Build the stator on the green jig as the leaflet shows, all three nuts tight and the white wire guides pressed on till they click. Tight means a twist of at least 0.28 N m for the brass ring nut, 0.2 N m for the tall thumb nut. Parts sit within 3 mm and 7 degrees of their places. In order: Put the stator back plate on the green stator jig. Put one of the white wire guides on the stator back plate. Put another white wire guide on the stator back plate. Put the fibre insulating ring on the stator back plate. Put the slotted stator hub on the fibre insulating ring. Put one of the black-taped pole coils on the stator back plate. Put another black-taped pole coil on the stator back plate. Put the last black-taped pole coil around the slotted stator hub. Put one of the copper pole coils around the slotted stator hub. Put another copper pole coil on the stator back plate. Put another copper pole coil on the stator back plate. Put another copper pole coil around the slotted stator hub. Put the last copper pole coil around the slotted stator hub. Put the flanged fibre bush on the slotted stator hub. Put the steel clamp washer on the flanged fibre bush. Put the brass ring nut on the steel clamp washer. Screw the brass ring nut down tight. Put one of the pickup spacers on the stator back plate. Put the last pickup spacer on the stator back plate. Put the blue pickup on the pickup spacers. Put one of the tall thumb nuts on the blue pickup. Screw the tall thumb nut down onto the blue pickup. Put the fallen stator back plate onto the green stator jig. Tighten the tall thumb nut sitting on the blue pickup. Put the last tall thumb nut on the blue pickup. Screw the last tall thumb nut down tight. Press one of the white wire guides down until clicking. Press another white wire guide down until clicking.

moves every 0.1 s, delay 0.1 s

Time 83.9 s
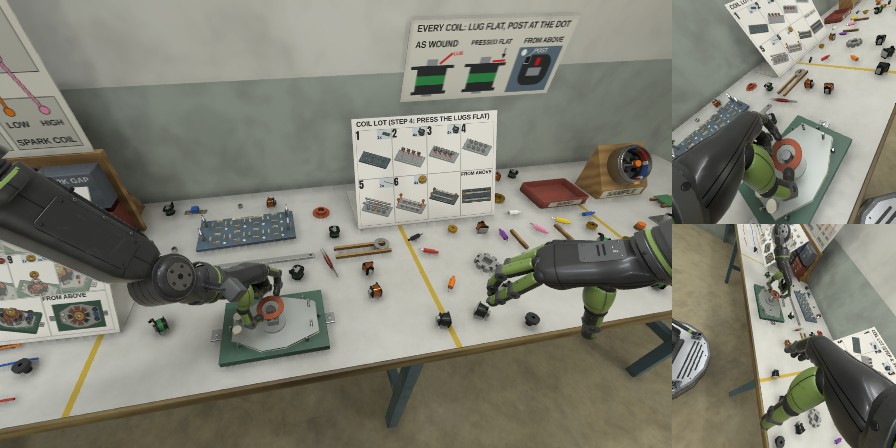C541 R571591307500600500411500546096t515488623i521606624m504606625r487607622l472604602e634558237 L470625334529595491463503407029t515483610i516423610m506455565r490457557l478459552e409517300 E506541

L500517499
L500514500
L499508499
L499505499500500500500
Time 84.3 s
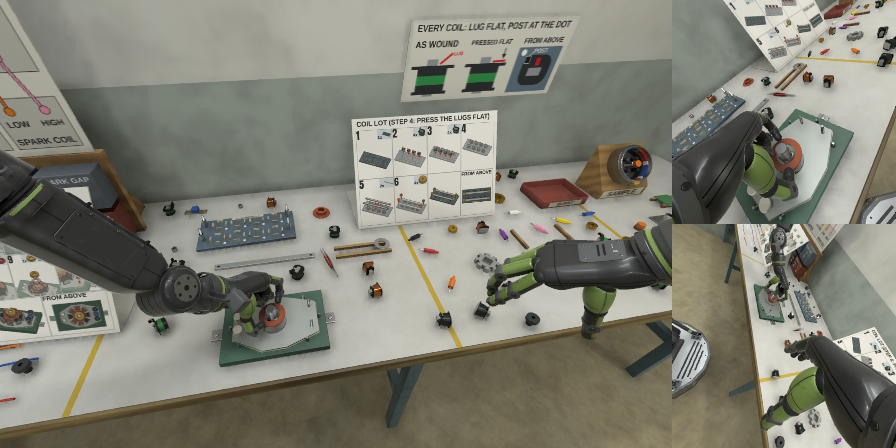C541 R571591307500600500411500546096t515488623i521606624m504606625r487607622l472604602e634558237 L470631334529595491462502407029t515483610i516423610m506455565r490457557l478459552e410522303 E506541

L499505499
hold
hold
hold
